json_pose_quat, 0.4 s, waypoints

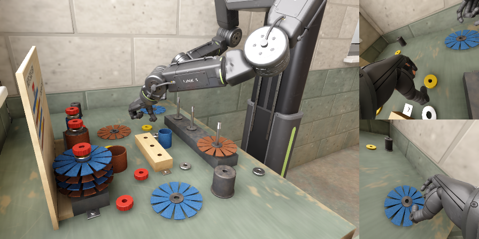R 298 -300 45, 27 18 -94, 56 -83 0, 26, tips 13 12 90, 13 66 92, 5 36 62, -8 34 55, -18 33 50. L 418 -108 41, -21 -15 -97, -60 80 0, 30, tips 13 -10 91, 13 -69 92, 5 -37 62, -8 -34 55, -18 -33 50. Base. Camera 658 595 358, -44 -81 -39, -89 46 4
{"right": {"position": [0.298, -0.300, 0.045], "rotation": [0.049, -0.943, -0.287, -0.159], "gripper": 0.026, "thumb": [0.013, 0.012, 0.090], "index": [0.013, 0.066, 0.092], "middle": [0.005, 0.036, 0.062], "ring": [-0.008, 0.034, 0.055], "little": [-0.018, 0.033, 0.050]}, "left": {"position": [0.418, -0.108, 0.041], "rotation": [0.123, 0.314, -0.941, 0.039], "gripper": 0.030, "thumb": [0.013, -0.010, 0.091], "index": [0.013, -0.069, 0.092], "middle": [0.005, -0.037, 0.062], "ring": [-0.008, -0.034, 0.055], "little": [-0.018, -0.033, 0.050]}, "base": [0.000, 0.000, 0.000]}

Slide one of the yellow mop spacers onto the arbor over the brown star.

{"left": {"position": [0.404, -0.119, -0.004]}}
